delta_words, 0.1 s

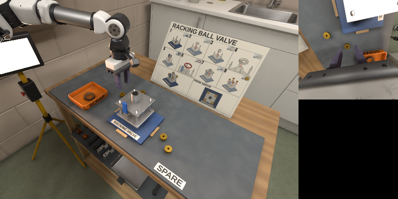R -91 402 520, 0 100 -1, -57 -1 -82, 38. Camera 504, 3 69 73, 100 -5 0

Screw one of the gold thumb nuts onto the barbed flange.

R left 8 down 35 away 14 ccw 20
